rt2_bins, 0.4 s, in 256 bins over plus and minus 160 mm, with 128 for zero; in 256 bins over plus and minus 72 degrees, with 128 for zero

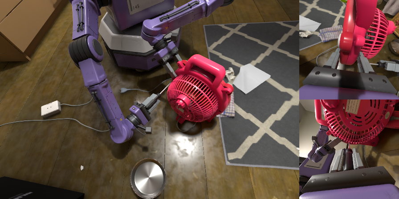R 502 -195 149, -29 96 1, 38 12 -92, 25. L 458 -43 202, 72 20 -67, 27 -96 1, 54. Camera 807 -335 720, -48 18 -86, 50 86 -10

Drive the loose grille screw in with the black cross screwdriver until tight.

0 125 127 130 156 53 117 255 128 128 128 128 128 128 218
